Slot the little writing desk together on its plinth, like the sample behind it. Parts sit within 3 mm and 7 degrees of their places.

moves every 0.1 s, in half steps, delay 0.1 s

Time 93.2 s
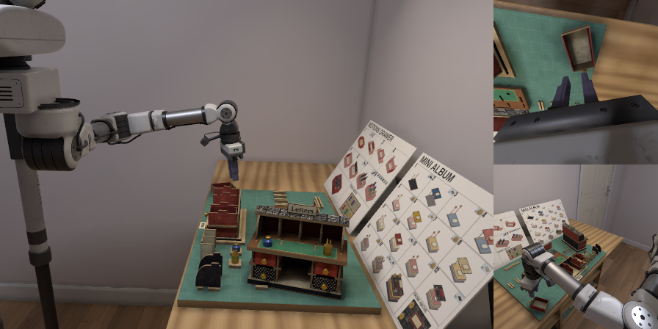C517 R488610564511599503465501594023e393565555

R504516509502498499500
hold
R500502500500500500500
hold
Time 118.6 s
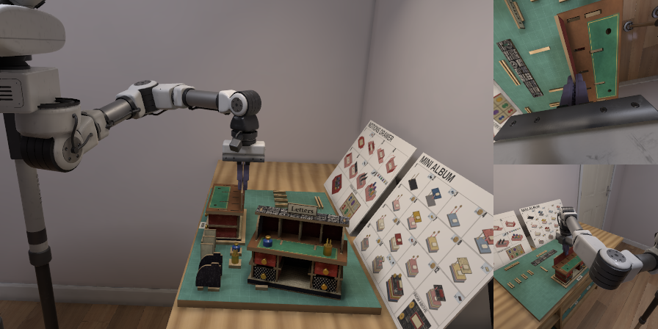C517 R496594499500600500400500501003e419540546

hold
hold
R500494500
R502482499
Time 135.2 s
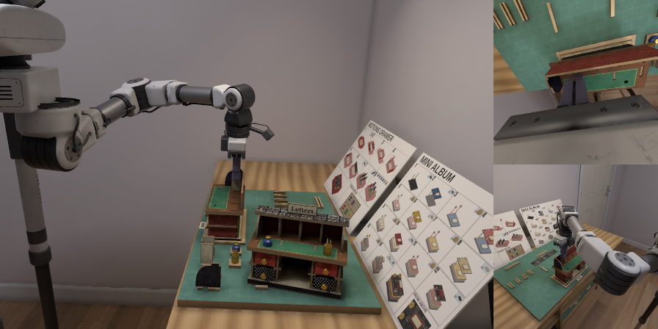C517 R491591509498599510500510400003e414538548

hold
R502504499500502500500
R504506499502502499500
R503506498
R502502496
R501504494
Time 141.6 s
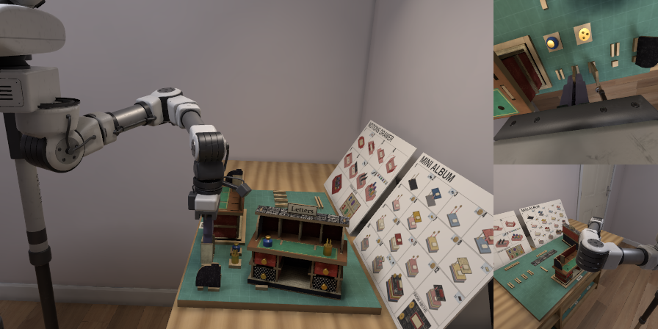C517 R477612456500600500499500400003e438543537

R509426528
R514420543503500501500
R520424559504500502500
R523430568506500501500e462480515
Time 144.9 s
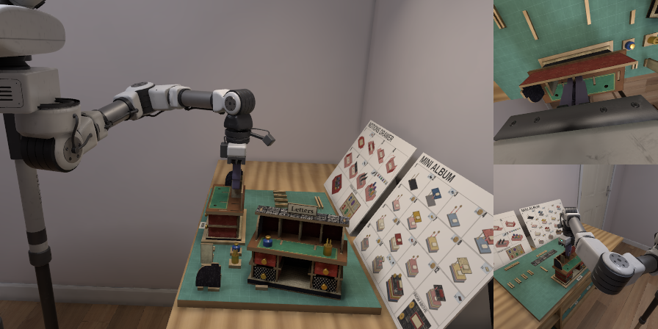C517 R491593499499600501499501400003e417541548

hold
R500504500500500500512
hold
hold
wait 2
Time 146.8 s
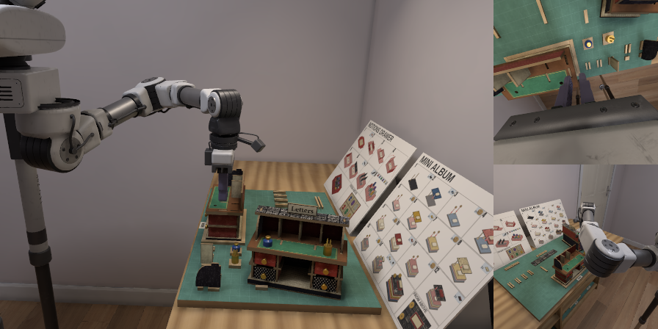C517 R483592470500600500499500400015e428537541

R474544409
R475544418
R481540438
R489532464
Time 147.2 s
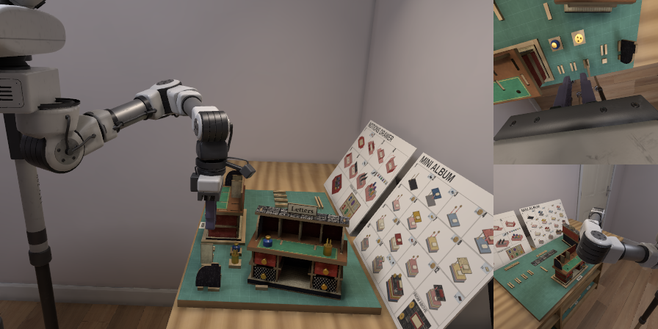C517 R478602451500600500499500400018e441538533

R496520486
hold
hold
hold
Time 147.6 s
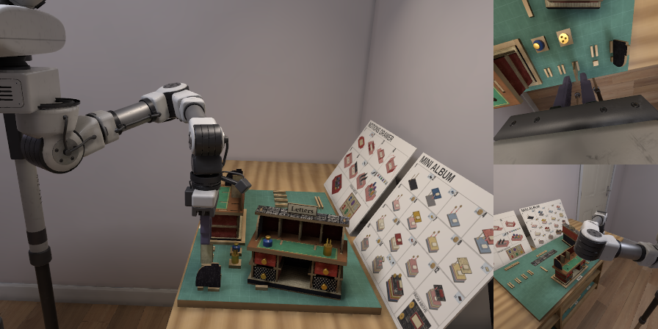C517 R476606447500600500499500400018e444539530

hold
R502506499
R502514499
R502526499
R500532500499498498500
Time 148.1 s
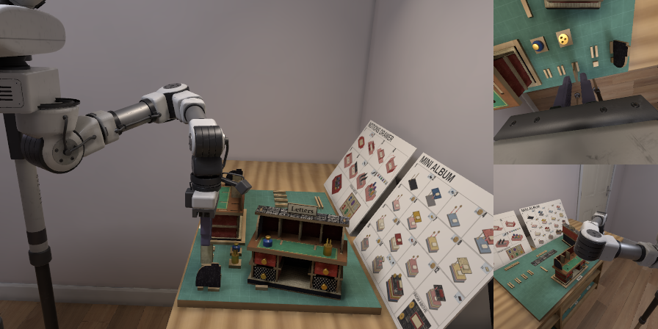C517 R476608446500600500499500400018e445540530

R500528500
R500518500
hold
R500504500
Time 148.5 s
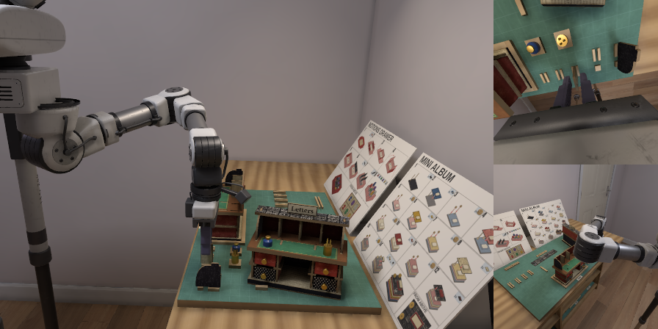C517 R477613446500600500500500400018e445542531

R500502500500500500482
R500500500
hold
hold
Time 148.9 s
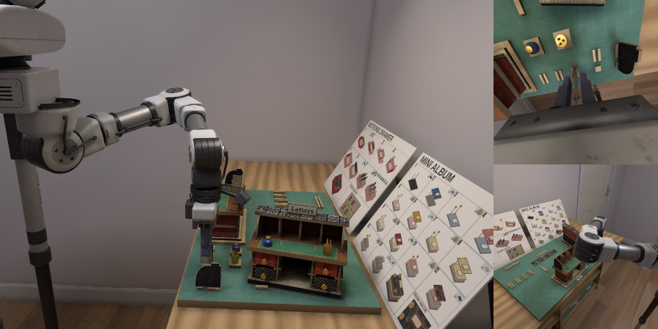C517 R477614446500600499500499400018e445543530

hold
hold
R500498500
R501486502
R502470503
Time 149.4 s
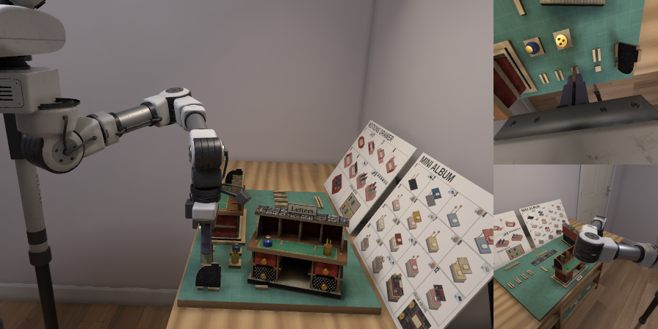C517 R477614446500600499500499400003e445542530

R506444513e486478504
R509424525503500501500e477472513
R515414545506500501500
R521414561506500501500
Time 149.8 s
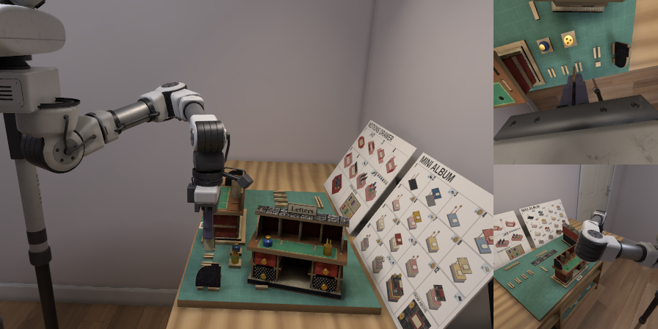C517 R478603449500600500500500400003e442538532

R525420574506500501500
R528428582508500502500
R531434587508502502500
R532442589508502502500
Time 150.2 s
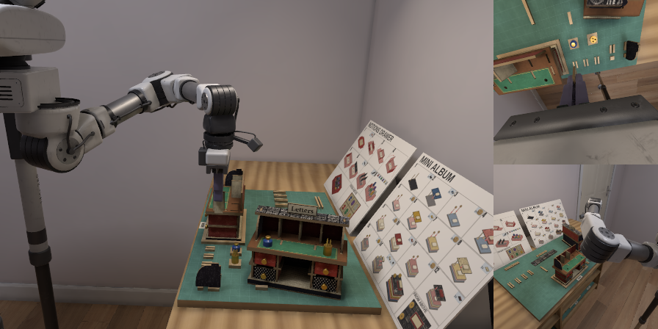C517 R483585464500600504500504400003e433531537

R533470591508500502500
R531502587508500502500
R522540559
R512562528
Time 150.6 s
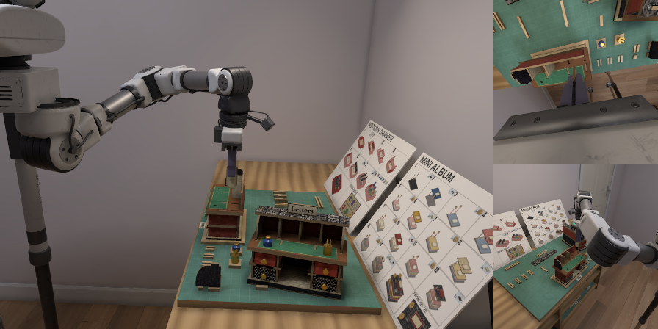C517 R489579483498600510499509400003e426529540

R503560508
R501540502
R499520498
hold
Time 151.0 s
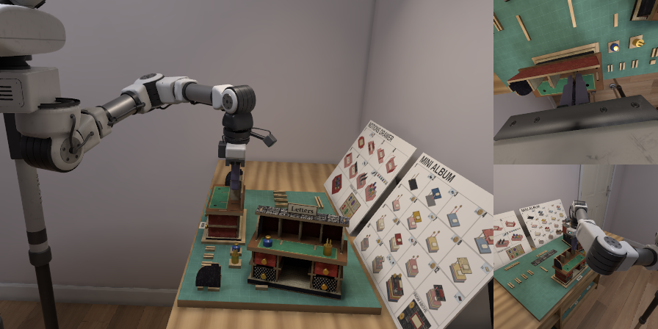C517 R491590487498599510499510401003e426534542

hold
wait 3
R500498500
hold
hold
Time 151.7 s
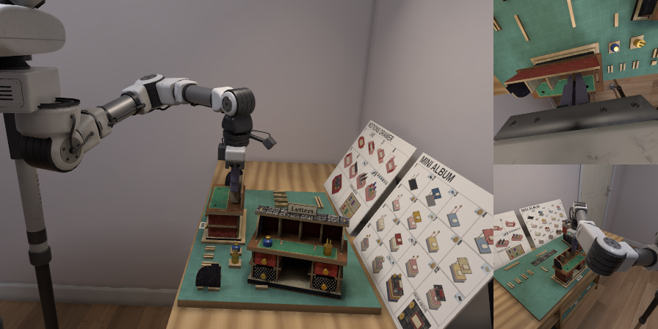C517 R490590487498599510499510401003e426535542

hold
R503506501502500499500e503506501
R504510499501502497500e503508501
R503508498e503508501
R501502497
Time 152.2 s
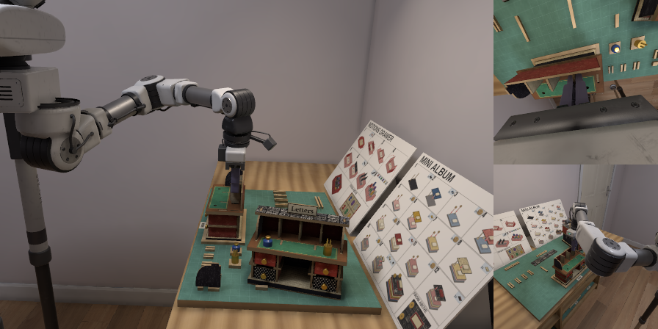C517 R491591487499599511498511401003e426536542

R499502496
hold
R501502502493500500500
R502504506486500500500
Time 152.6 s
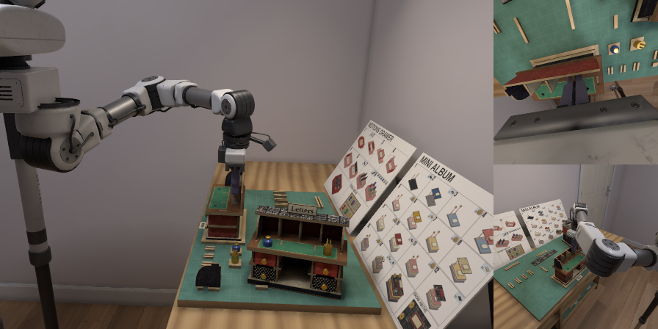C517 R491592486500599511498511401003e426536542

R501506509486500500500
R500508507488500500500
R499510503
R500510500
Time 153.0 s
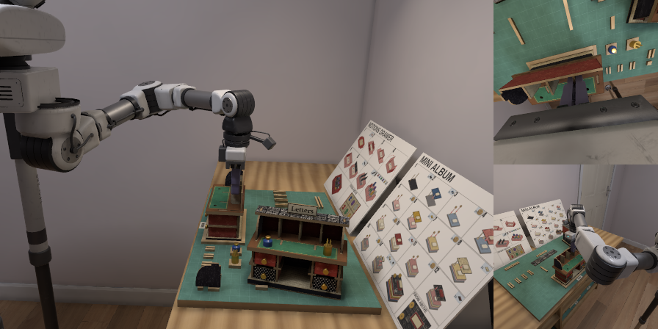C517 R491593487500600501498501400003e423540545

hold
R500504500
hold
hold
R500504500500500500512
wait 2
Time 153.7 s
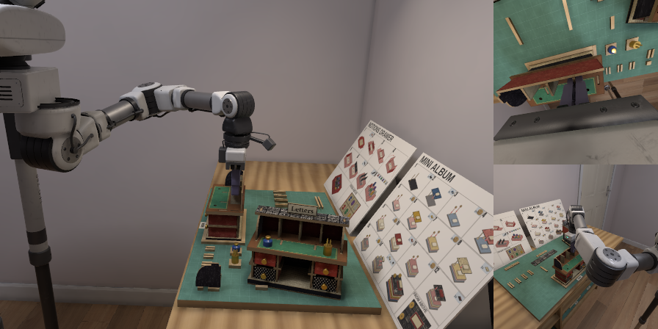C517 R491593487500600501498501400003e423541545

hold
hold
hold
R500492500
R500482500
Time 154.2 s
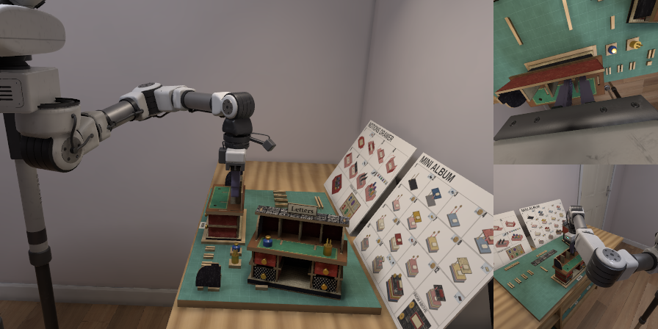C517 R491594487500600501498501400015e423541545

R499462496
R500440488
R496444464
R491476432500498500500
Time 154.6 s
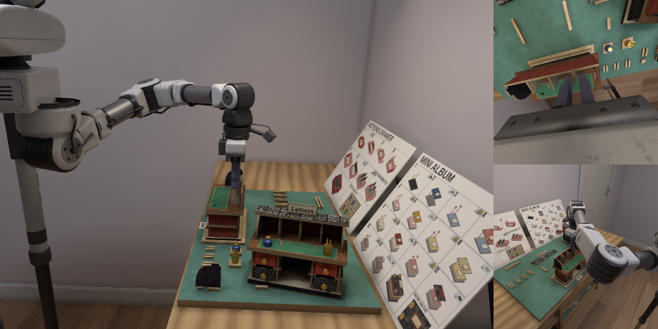C517 R491586486500600501498501400015e423537544

R487508408500498500503
R486526402
R486534402498500501504
R484536403e560508460
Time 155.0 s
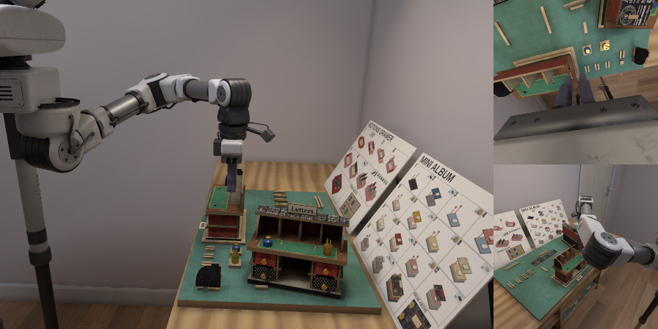C517 R489585469500600501499501400015e432533538

R486536402499500498505e563510454
R486536402499500498500
R486534402
R486534402
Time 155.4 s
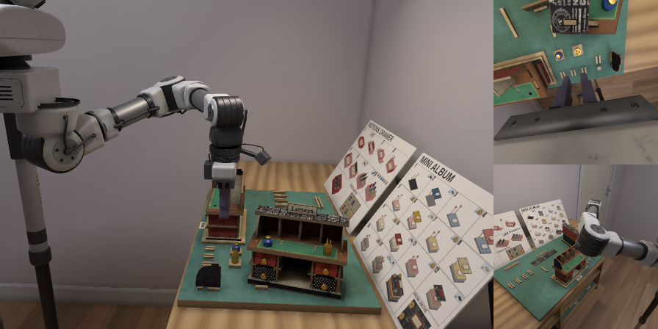C517 R486593448500600501499501400020e445535528

R487536408
R488536417497498499503
R490532437
R496528464
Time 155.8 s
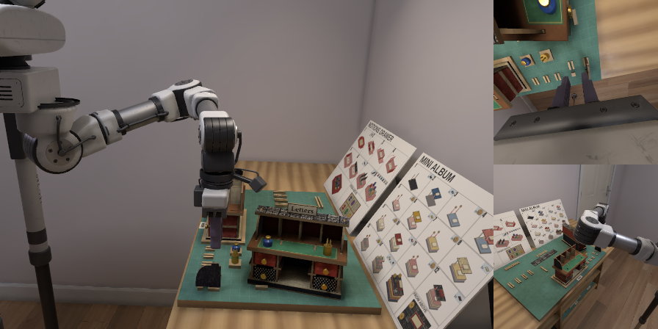C517 R483601429500600500500500400023e457536515

R499520484
hold
hold
hold
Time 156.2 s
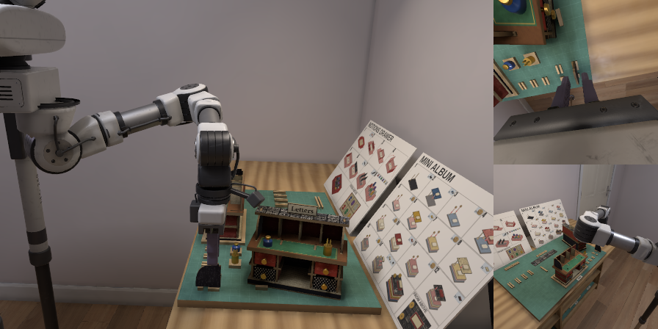C517 R482605424500600500500500400023e460537511

R501508502
R501516502500502500500
R501530502
R498538501
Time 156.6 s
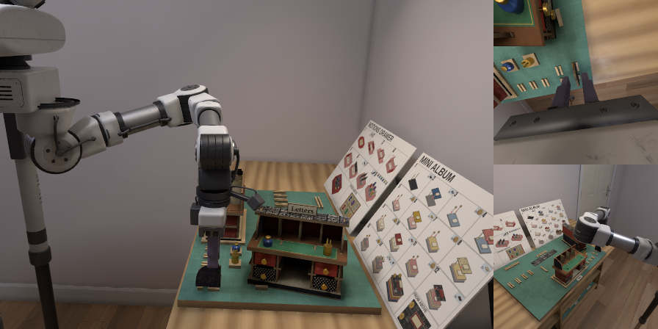C517 R483607424500600499499499400023e460538511

R500534500
R500522500
R500510500
R500504500
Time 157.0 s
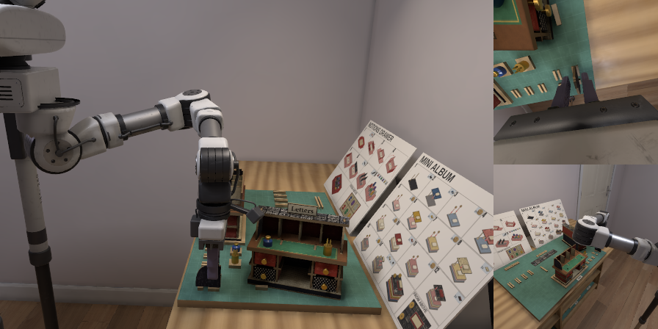C517 R483613424500600500499500400023e461541511

hold
R500500500502500499477
hold
hold
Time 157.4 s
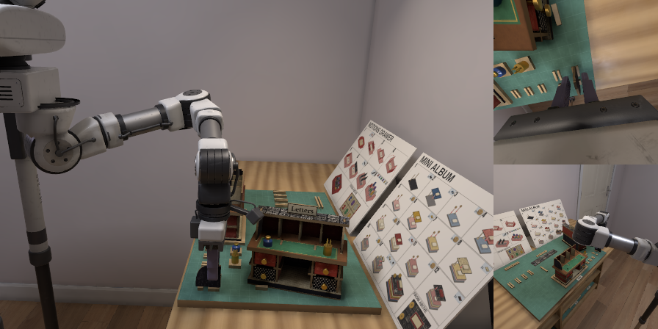C517 R483614424500600500499500400023e461541511

hold
hold
hold
R500498500
R501490502
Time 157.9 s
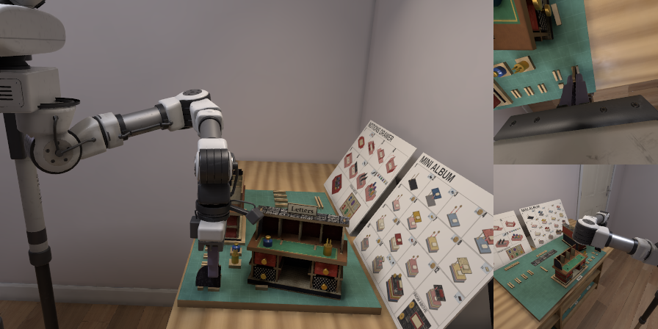C517 R483614424501600500499500400004e461541511

R499476503
R502454511
R503434519
R508426541503500501500
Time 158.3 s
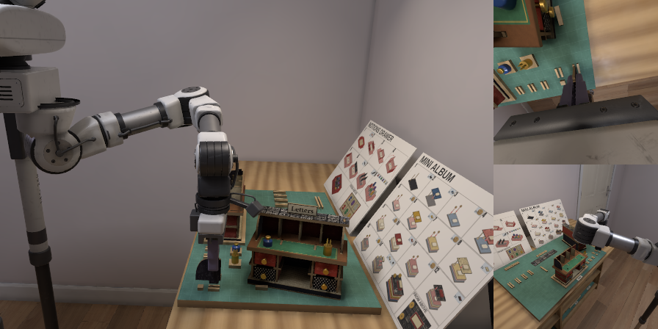C517 R483608425501600500499500400003e460539511

R509430561e463476539
R514446579506500501500
R515464591507500503500
R516476597508500502500
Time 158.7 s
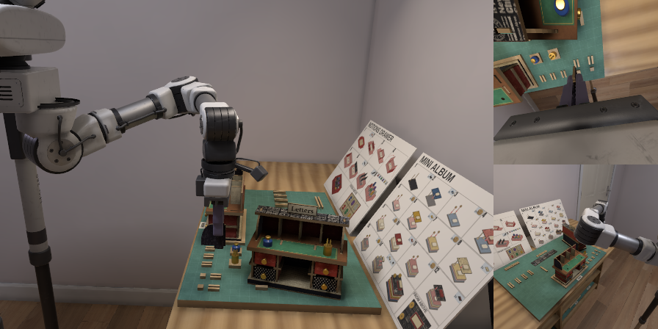C517 R485594437500600502499502400003e452533520

R516484600507500500500
R516486600507500500500
R517488599506500501500
R515492591506500501500
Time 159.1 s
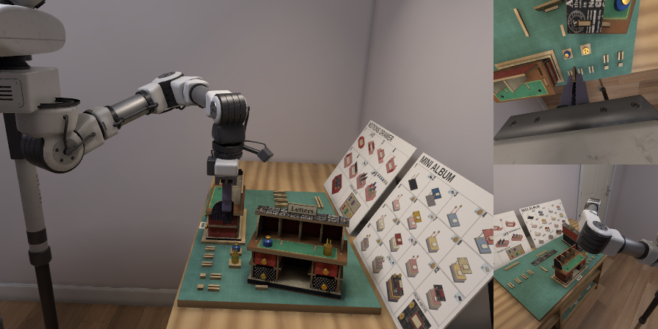C517 R488590458500600507499507400003e441531531

R513498578506500501500
R509506554
R505510530503500501500
R502508511
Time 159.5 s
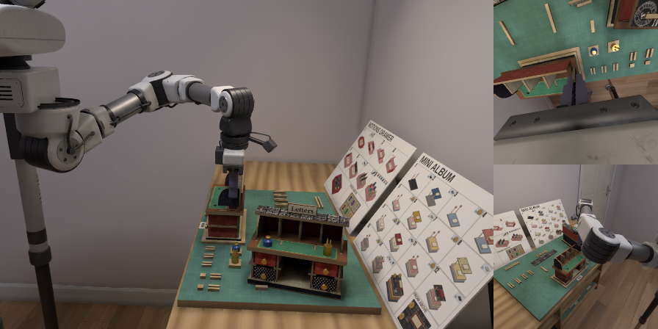C517 R490589474499600510499510400003e433532537

R501504502502500499500
hold
hold
R500502500499500498500
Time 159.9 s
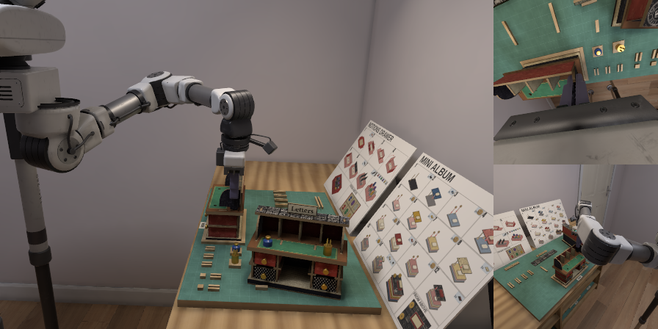C517 R491591475499599511499511401003e432532537

R502506499
R501506497499500498500
hold
R501502497
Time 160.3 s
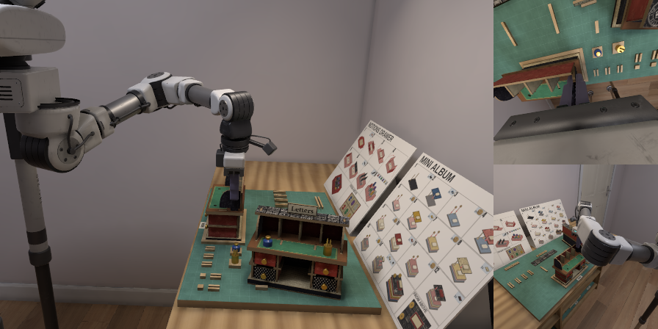C517 R491591475500599510499510401003e432533538

R501502497
R500502500493500500500
R501504504486500500500
R501506509484500501500
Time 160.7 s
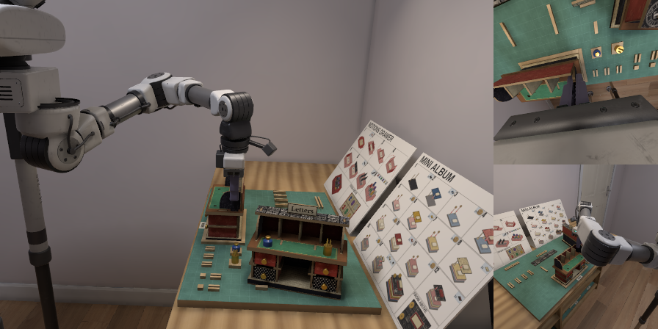C517 R491592475500600509499509400003e432533538

R500506507488500500500
R499508503
R500510500
hold
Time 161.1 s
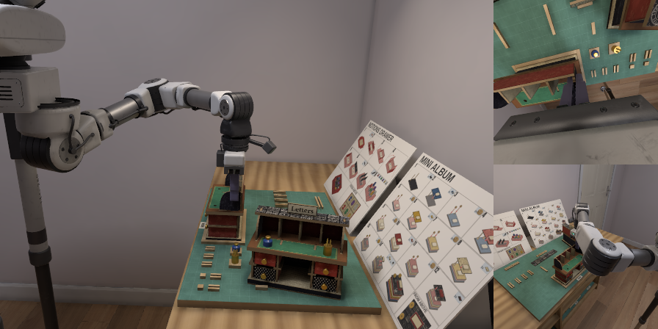C517 R491593476500600500499500400003e429537541

hold
R500502500
hold
hold
R500502500500500500512
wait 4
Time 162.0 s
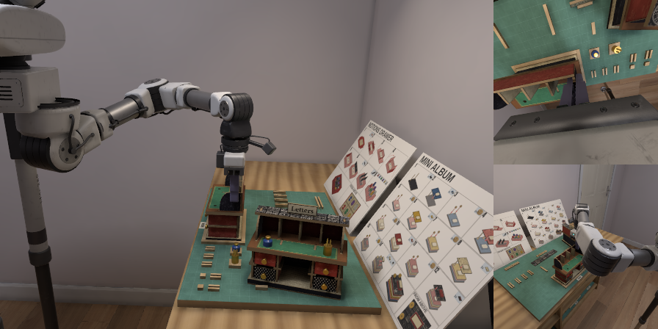C517 R491593476500600500499500400003e429538541

hold
R500492500
R500480500
R500456500500504500500e499490498
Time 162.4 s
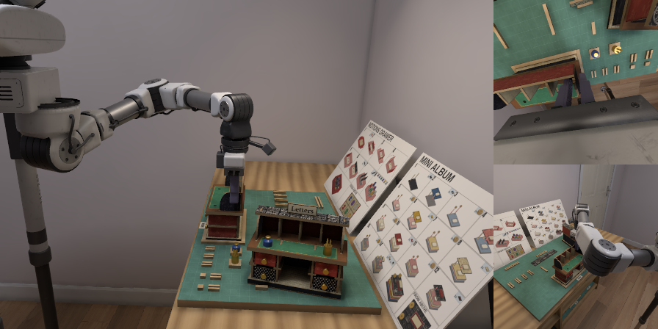C517 R491593476500600500499500400015e429537541

R501430497500510500500
R502428492500520500503
R503448486500530500500
R503476483500536500505
